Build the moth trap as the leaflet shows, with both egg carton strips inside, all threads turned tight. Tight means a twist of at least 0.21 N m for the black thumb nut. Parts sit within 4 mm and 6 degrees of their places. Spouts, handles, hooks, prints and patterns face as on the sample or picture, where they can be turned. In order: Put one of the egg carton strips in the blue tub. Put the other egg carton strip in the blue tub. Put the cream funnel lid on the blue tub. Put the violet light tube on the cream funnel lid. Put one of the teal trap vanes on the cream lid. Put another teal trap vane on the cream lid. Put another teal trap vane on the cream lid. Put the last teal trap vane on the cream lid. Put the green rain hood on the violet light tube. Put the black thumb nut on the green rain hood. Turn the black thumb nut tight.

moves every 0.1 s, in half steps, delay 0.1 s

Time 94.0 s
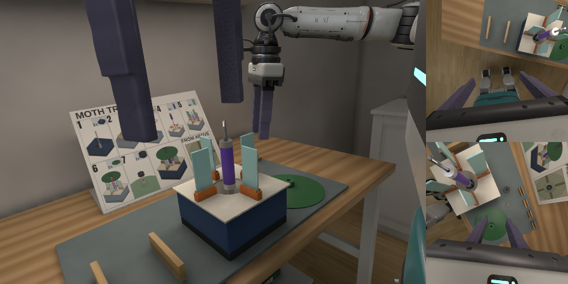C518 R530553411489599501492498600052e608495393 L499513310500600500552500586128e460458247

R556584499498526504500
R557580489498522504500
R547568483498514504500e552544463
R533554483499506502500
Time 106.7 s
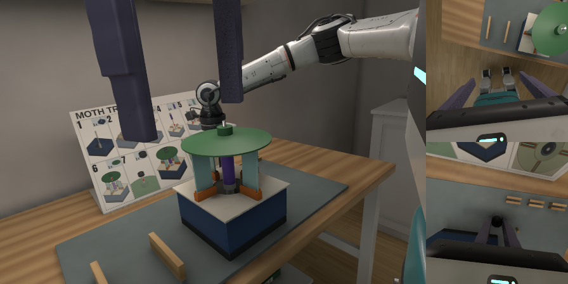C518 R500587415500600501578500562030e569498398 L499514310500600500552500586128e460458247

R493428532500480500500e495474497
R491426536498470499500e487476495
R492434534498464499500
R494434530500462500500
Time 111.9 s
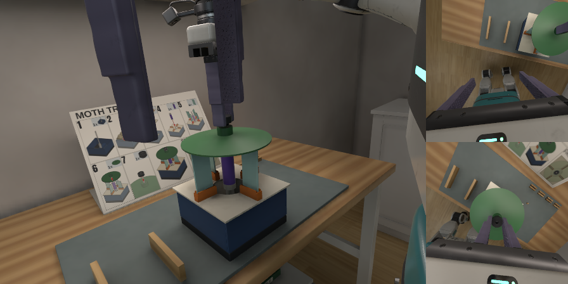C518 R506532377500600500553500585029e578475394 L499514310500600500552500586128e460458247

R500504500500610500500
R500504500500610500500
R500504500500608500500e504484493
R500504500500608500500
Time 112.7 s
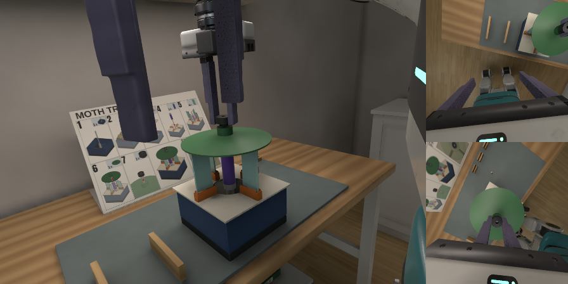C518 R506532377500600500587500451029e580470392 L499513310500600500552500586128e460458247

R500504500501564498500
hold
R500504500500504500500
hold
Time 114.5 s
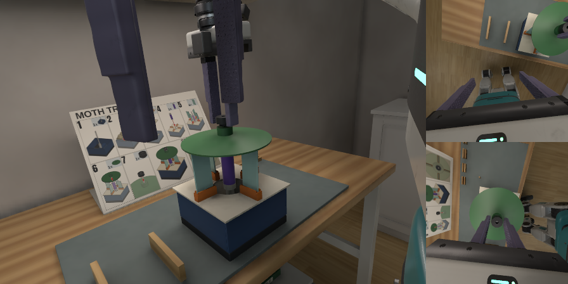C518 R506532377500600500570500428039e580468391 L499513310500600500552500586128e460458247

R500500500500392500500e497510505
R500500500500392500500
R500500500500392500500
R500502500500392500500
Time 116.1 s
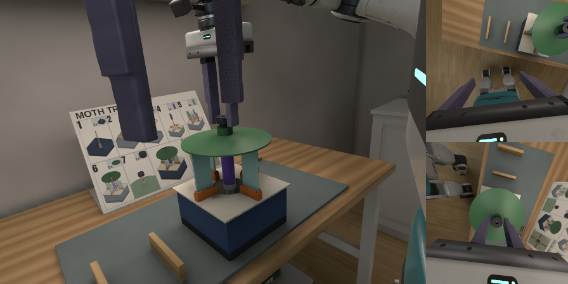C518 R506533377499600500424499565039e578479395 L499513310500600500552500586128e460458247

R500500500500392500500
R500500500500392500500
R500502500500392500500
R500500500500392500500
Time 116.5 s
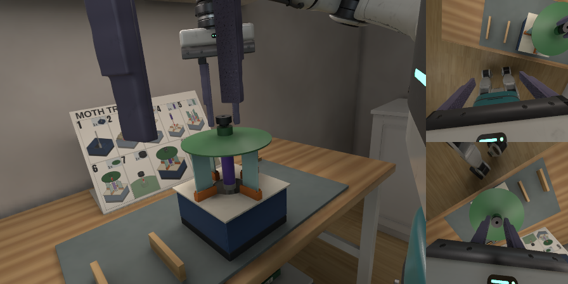C518 R506533377500600500401500489039e578481396 L499513310500600500552500586128e460458247

R500500500500392500500e497504501
R500500500500392500500
R500500500500392500500
R500500500500392500500
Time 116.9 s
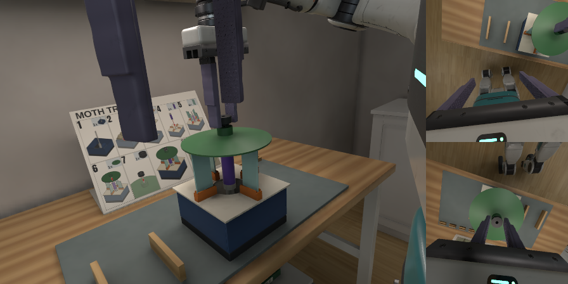C518 R506533377500600499439499421039e577482396 L499513310500600500552500586128e460459247

R500500500500396500500e496502500
R500500500500428500500
hold
R500500500500494500500
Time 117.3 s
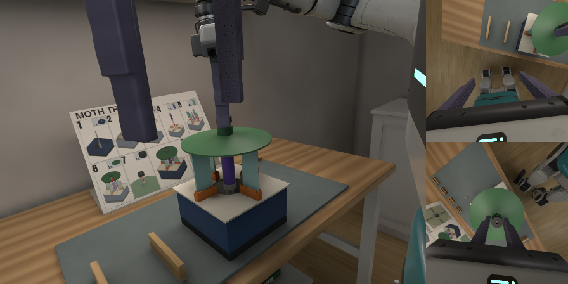C518 R506533377500600499497499400039e576484396 L499513310500600500552500586128e460459247

R500500500500500500478
hold
hold
hold
hold
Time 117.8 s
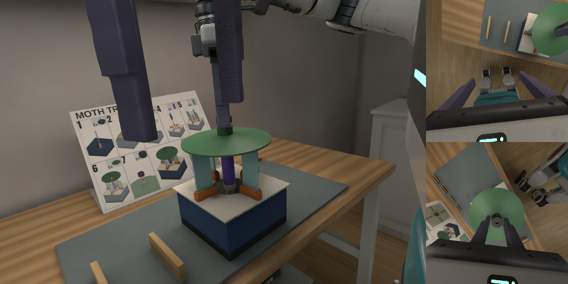C518 R506532377500600499497499400039e576484396 L499513310500600500552500586128e460459247

hold
R500500500500502500500
R500500500500536500500
R500500500500580500500
R500500500500604500500
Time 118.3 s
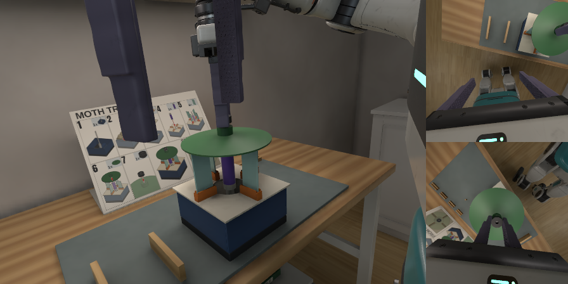C518 R506532377500600499478499402030e576484396 L499513310500600500552500586128e460459247

R500500500500610500500e504488497
R500500500500610500500
R500500500501610498500
R500500500501610498500e502488496
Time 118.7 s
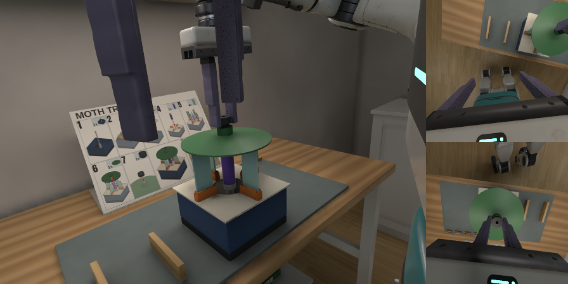C518 R506533377500600499414499449030e577482396 L499513310500600500552500586128e460458247

R500500500500610500500
R500500500500610500500
R500500500500610500500
R500500500500608500500e502488496
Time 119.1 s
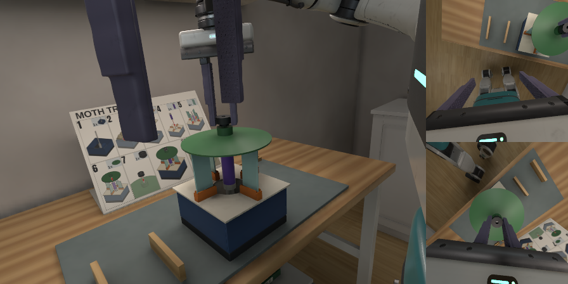C518 R506533377500600500404500529030e578480396 L499513310500600500552500586128e460459247

R500500500500608500500
R500500500500610500500
R500500500500610500500e500488496
R500500500500610500500
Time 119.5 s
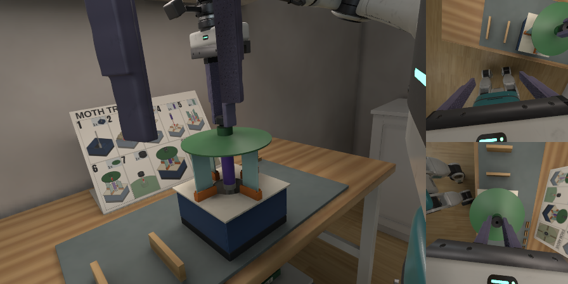C518 R506533377499600500446500584030e578479395 L499513310500600500552500586128e460458247

R500500500500610500500
R500500500500610500500e500486496
R500500500500610500500
R500500500500610500500
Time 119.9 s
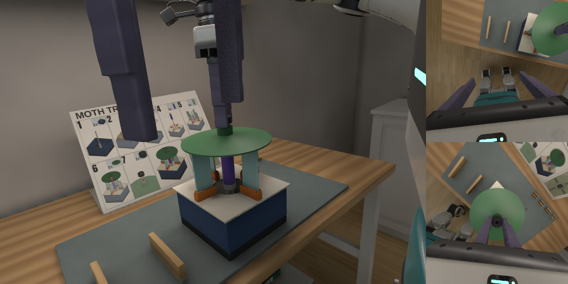C518 R506533377500600500536500593030e579476394 L499513310500600500552500586128e460458247

R500502500501610498500
R500502500500610500500e499484493
R500502500500610500500
R500502500500608500500
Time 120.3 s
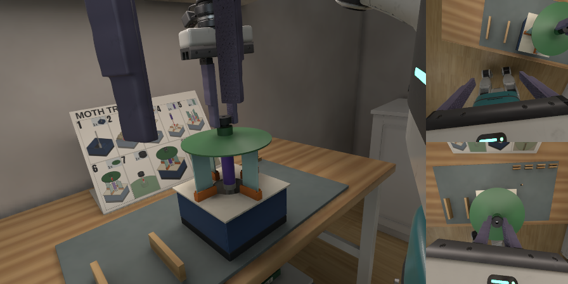C518 R506533377500600500593500537030e579473393 L499514310500600500552500586128e460458247

R500502500500608500500
R500502500500610500500e501484494
R500502500500610500500
R500502500500610500500
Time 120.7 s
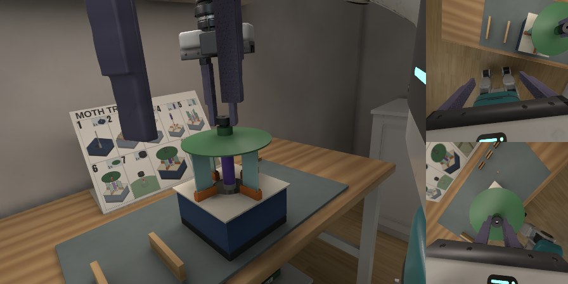C518 R506533377500600500591500458030e579471392 L499513310500600500552500586128e460458247

R500502500500606500500
R500502500500572500500e501488494
R500502500500530500500
hold
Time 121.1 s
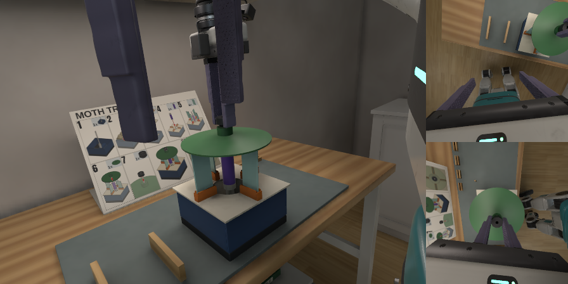C518 R506533377500600500549500413030e580468391 L499514310500600500552500586128e460458247

hold
R500500500500500500510
R500500500500500500509
hold
hold
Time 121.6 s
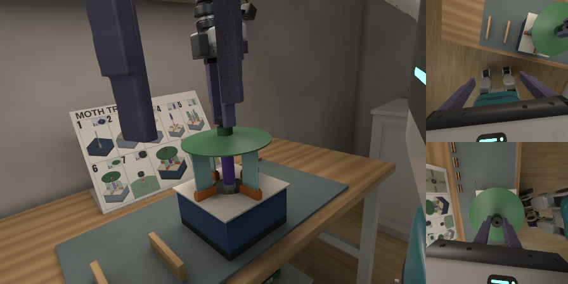C518 R506533377500600500547500412040e580468391 L499514310500600500552500586128e460458247

R500500500500496500500
R500500500500462500500
R500500500500420500500
R500500500500398500500
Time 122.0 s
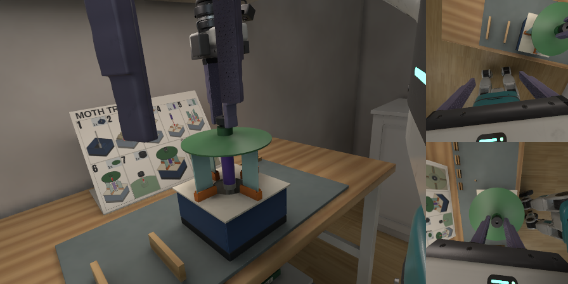C518 R506533377500600500551500414039e580468391 L499513310500600500552500586128e460458247

R499500502500392500500e498510504
R500500500500392500500
R500500500500392500500
R500500500500392500500
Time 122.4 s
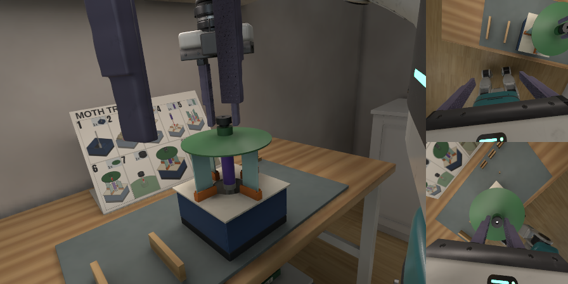C518 R506533377500600500596500473039e579471392 L499514310500600500552500586128e460459247

R499502502500392500500e500510504
R500500500500392500500
R500500500500392500500
R500500500500392500500
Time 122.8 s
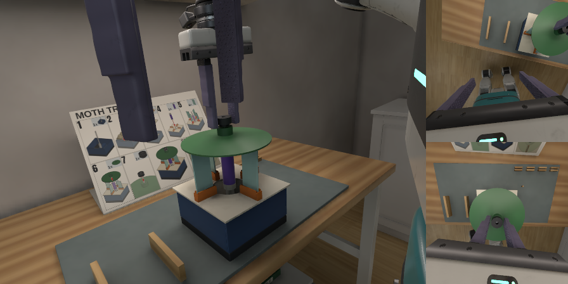C518 R506533377500600500580500559039e579474393 L499513310500600500552500586128e460458247

R500500500500392500500e501508503
R500500500500392500500
R500500500500392500500
R500500500500392500500e498508504
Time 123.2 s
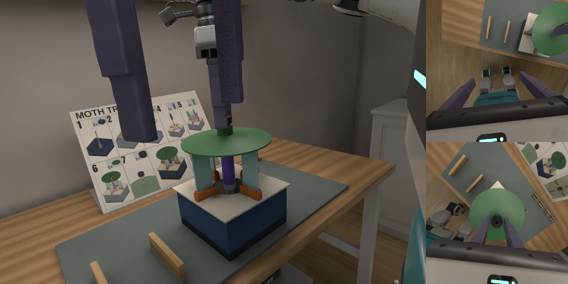C518 R506533377500600501512500599039e579476394 L499514310500600500552500586128e460459247

R500500500500392500500
R500500500500392500500
R500502500498392499500
R500500500500392500500e497506501
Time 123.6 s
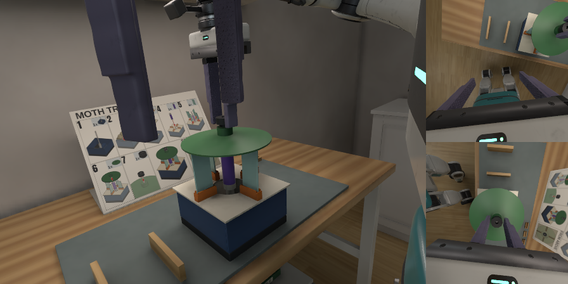C518 R506533377499600500436499577039e578479395 L499513310500600500552500586128e460458247

R500500500500392500500
R501500498500392500500
R500500500500392500500e495506502
R500500500501392498500
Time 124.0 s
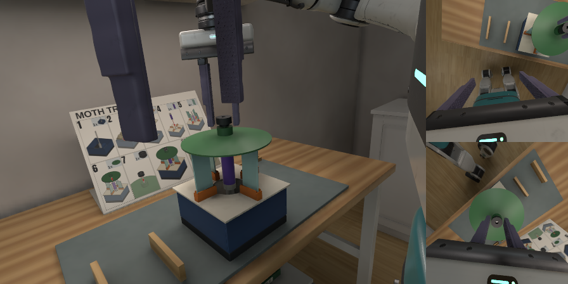C518 R506533377499600500400499507039e578481396 L499513310500600500552500586128e460459247

R500500500501392498500
R500502500500392500500
R500500500500392500500e502504501
R500500500500392500500
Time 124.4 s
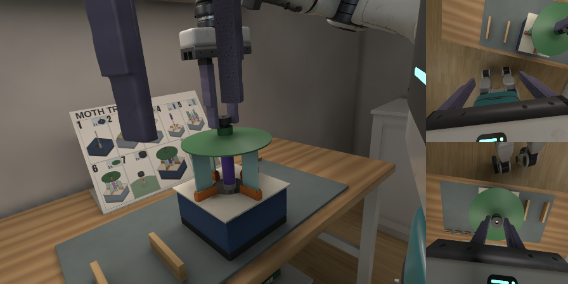C518 R506533377500600500426500432039e577483396 L499514310500600500552500586128e460458247

R500498500500394500500
R500500500500428500500
R500500500500470500500
hold
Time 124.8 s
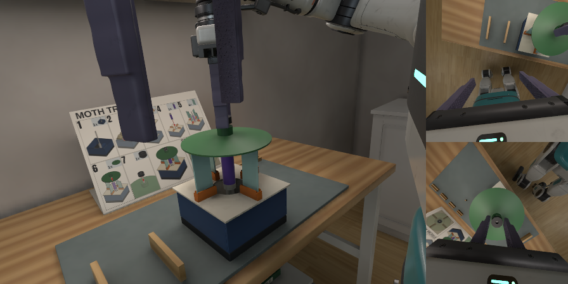C518 R506533377500600500485500401039e576484397 L499513310500600500552500586128e460459247

R500500500500500500478
R500500500500502500500
hold
hold
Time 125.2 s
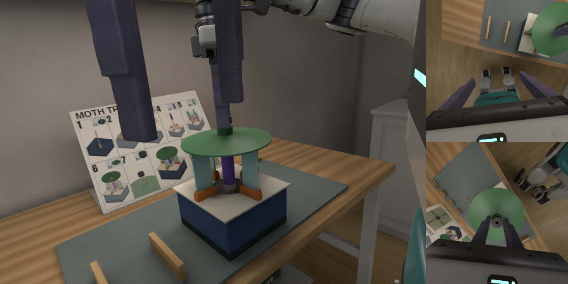C518 R506533377500600500491500400031e576484397 L499513310500600500552500586128e460459247

R500500500500504500500
R500500500500536500500
R500500500500578500500e504488497
R500500500500602500500
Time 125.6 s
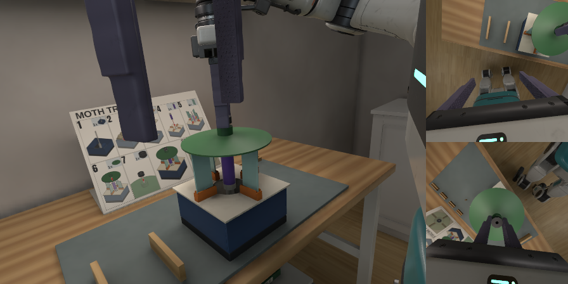C518 R506533377500600500480500402031e576484397 L499513310500600500552500586128e460459247

R500500500500608500500
R500500500500608500500
R500500500500608500500e504488497
R500500500500608500500
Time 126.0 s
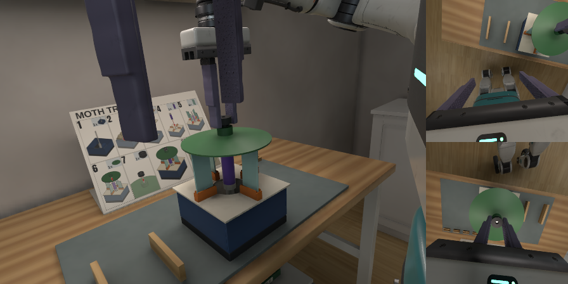C518 R506533377500600500422499437031e577483396 L499514310500600500552500586128e460458247

R500500500500608500500
R500500500500608500500
R500500500500608500500e502488496
R500500500500608500500
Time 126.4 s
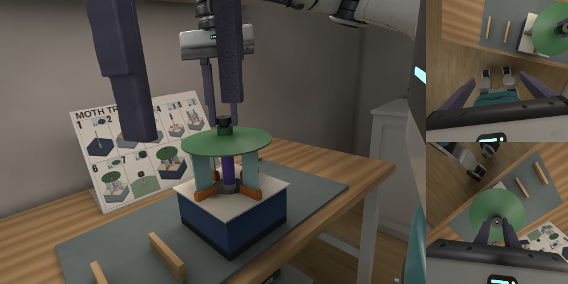C518 R506533377500600500401500513031e578481396 L499514310500600500552500586128e460458247

R500500500500608500500
R500500500500608500500e502490496
R500500500500608500500
R500500500500608500500
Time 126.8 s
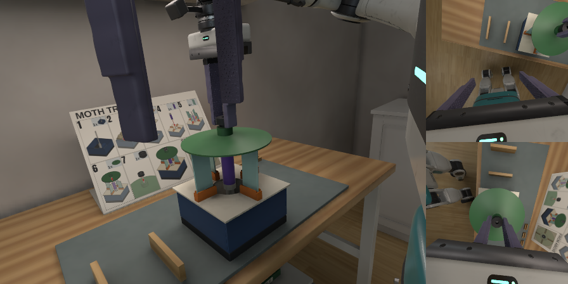C518 R506533377500600500449500586031e578478395 L499514310500600500552500586128e460458247

R500500500500608500500e500488496
R500500500500608500500
R500500500500610500500
R500500500500610500500e503486495
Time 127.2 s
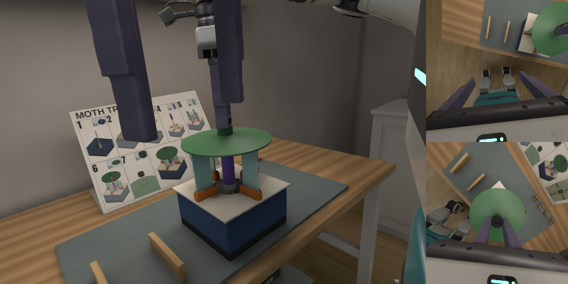C518 R506533377500600500518500598031e579476394 L499514310500600500552500586128e460458247

R500500500500608500500
R500500500500608500500
R500500500500608500500
R500500500500608500500e501484494
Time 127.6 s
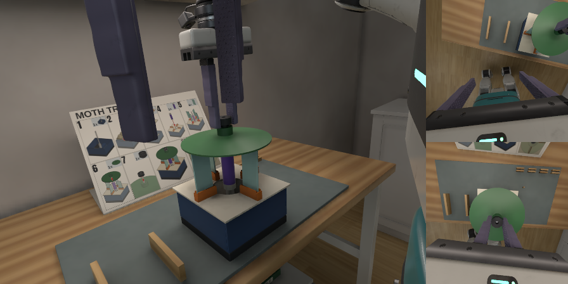C518 R506533377500600500589500546031e579474393 L499513310500600500552500586128e460459247

R500502500500608500500
R500502500500608500500
R500502500500608500500
R500502500500608500500e502482492
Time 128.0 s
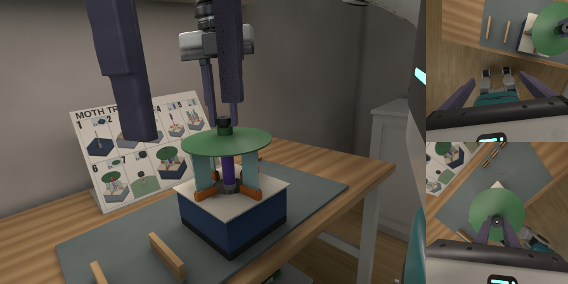C518 R506533377500600500594500467031e579471392 L499513310500600500552500586128e460458247

R500502500500604500500
R500502500500572500500
R500500500500530500500
hold
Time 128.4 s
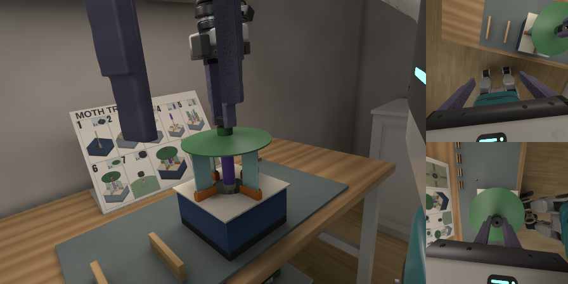C518 R506533377500600500551500414031e580468391 L499514310500600500552500586128e460458247

hold
R500500500500500500510
R500500500500500500508
hold
hold
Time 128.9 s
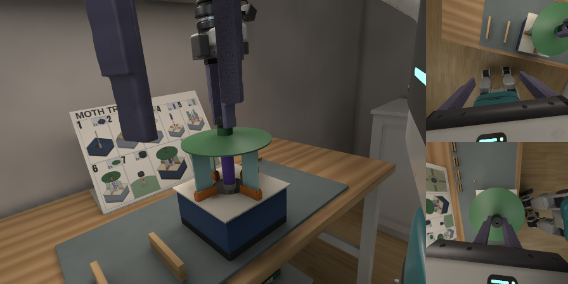C518 R506533377500600500548500412032e580468391 L499514310500600500552500586128e460458247

R500500500500482500500
R500500500500442500500
R500502500500408500500
R499500502500396500500e500510504
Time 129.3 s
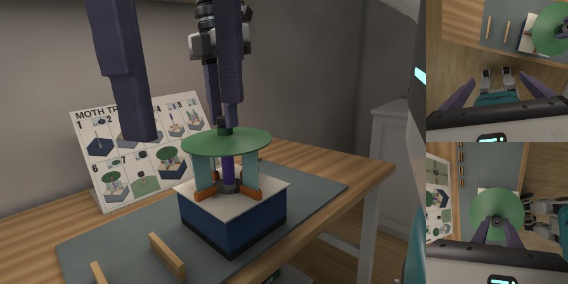C518 R506533377500600500564500423039e580469392 L499513310500600500552500586128e460458247

R500500500500394500500
R500500500500394500500
R500500500500394500500
R500500500500394500500e498508504
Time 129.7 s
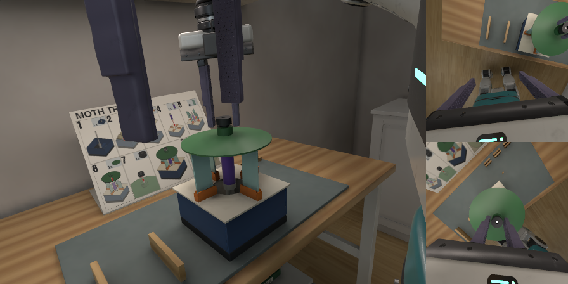C518 R506533377500600500598500482039e579472393 L499513310500600500552500586128e460458247

R500500500500392500500
R500500500500392500500
R500500500500394500500
R500500500500394500500e499506502
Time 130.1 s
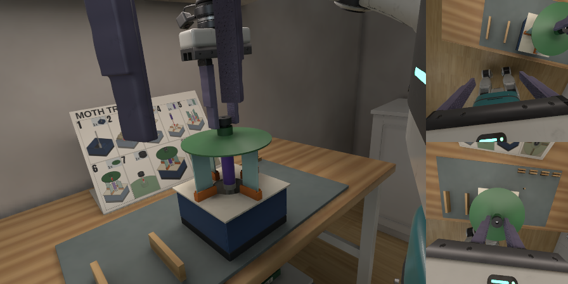C518 R506533377500600500575500566039e579475394 L499513310500600500552500586128e460458247

R500500500500394500500
R500500500500394500500
R500502500500394500500
R500502500500394500500e499506502
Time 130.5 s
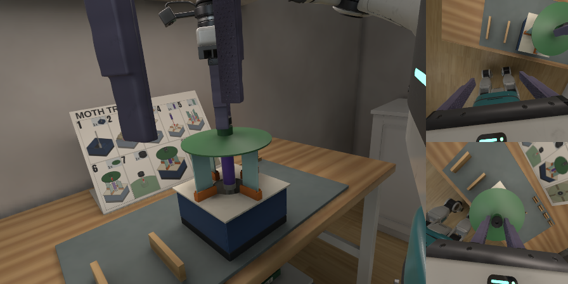C518 R506533377500600500515500599039e578477394 L499514310500600500552500586128e460458247

R500500500500394500500
R500498500500394500500
R500500500498394499500
R500500500498394499500e496508503
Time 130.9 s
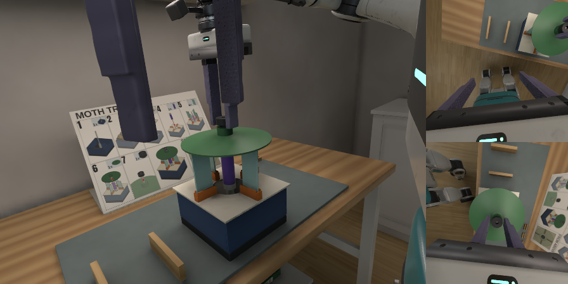C518 R506533377499600500432499573039e578479395 L499513310500600500552500586128e460458247

R500500500500394500500
R500500500500392500500
R500502500500392500500e497506501
R500500500500394500500
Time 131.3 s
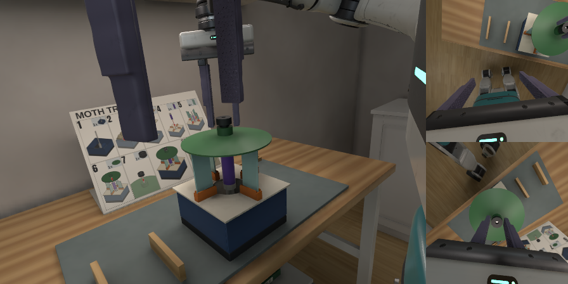C518 R506533377500600500400500502039e577481396 L499513310500600500552500586128e460458247

R500500500500394500500
R500500500500394500500
R500500500500410500500e497502501
R500500500500452500500
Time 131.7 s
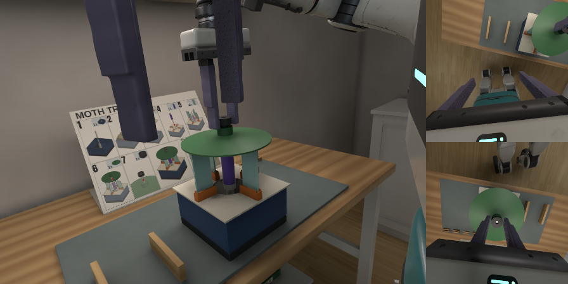C518 R506533377500600499429499430039e577483396 L499513310500600500552500586128e460459247

R500500500500486500500
R500500500
R500500500500500500478
hold
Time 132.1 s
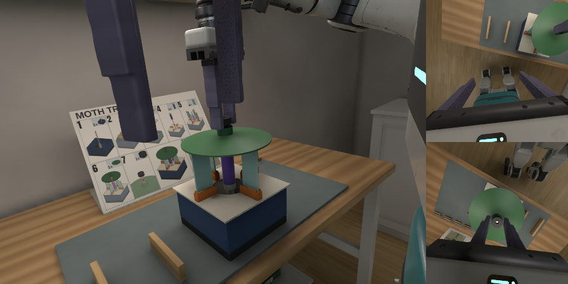C518 R506533377500600499446499416039e577483396 L499514310500600500552500586128e460458247

hold
hold
hold
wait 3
R500500500500542500500
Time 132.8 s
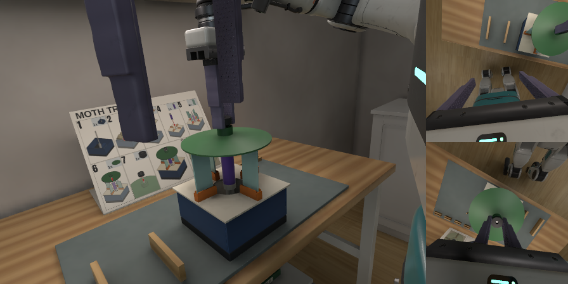C518 R506533377500600499446499416029e577483396 L499513310500600500552500586128e460458247

R500500500500584500500
R500500500500600500500
R500500500500600500500e502488496
R500500500500600500500
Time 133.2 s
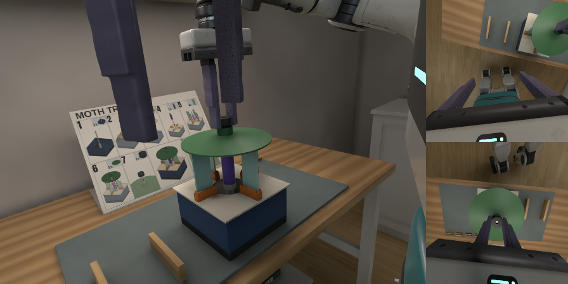C518 R506533377500600499412499452029e577483396 L499513310500600500552500586128e460458247

R500500500500602500500
R500500500501602498500
R500500500500600500500e500488496
R500500500500600500500
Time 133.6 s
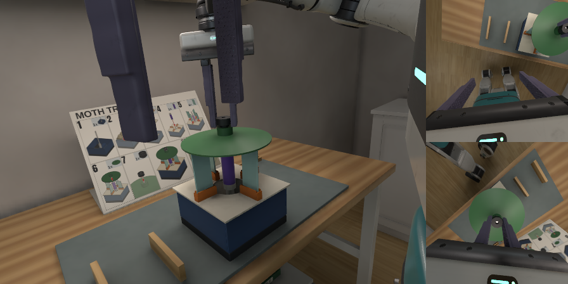C518 R506533377499600500403499526029e578481396 L499513310500600500552500586128e460458247

R500500500500602500500
R500500500500602500500
R500500500500600500500e500486496
R500500500500600500500
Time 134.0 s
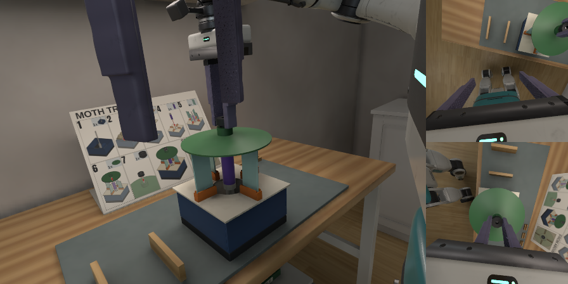C518 R506533377499600500440499580029e578479395 L499513310500600500552500586128e460459247

R500500500500602500500
R500500500500602500500
R500500500500600500500e503484495
R500500500500600500500
